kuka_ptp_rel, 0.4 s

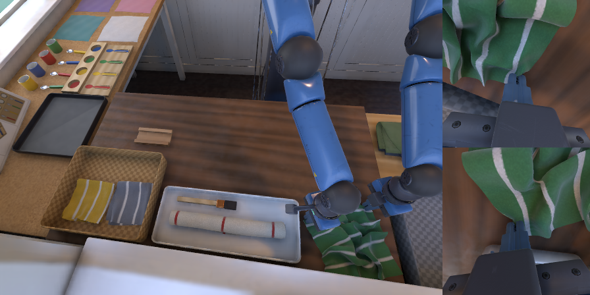R joints -9 50 21 0 -71 -87, 665 -128 835, 1 0 -100, 99 11 1, 2. L joints -15 51 19 0 -70 -71, 652 64 834, 0 0 -100, -100 -7 0, 2. Torso joints 736. Base. Camera 772 -371 1540, -49 0 -87, 12 99 -6

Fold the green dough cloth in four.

R: PTP_REL {A1 -0.25, A2 -9.10, A3 24.24, A4 -0.09, A5 -14.06, A6 1.70}
R: GRIP(0.1)
L: PTP_REL {A1 -0.12, A2 -10.94, A3 27.84, A4 -0.35, A5 -15.57, A6 0.14}
L: GRIP(0.0)
